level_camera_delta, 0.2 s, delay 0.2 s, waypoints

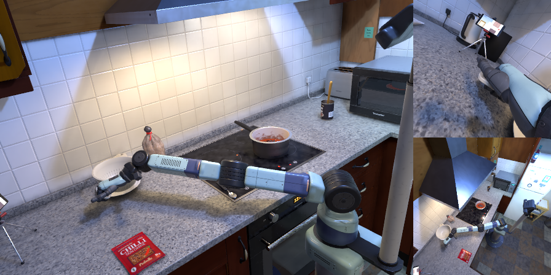R -487 718 1010, -34 88 -32, -87 -43 -25, 0, tips 64 96 78, 22 46 66, 5 46 62, -12 43 57, -29 45 53. Camera 755, -4 41 91, 99 11 0

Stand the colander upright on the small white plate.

R499501500502500500500t500499501i500501498m500501498r500502499l500500499
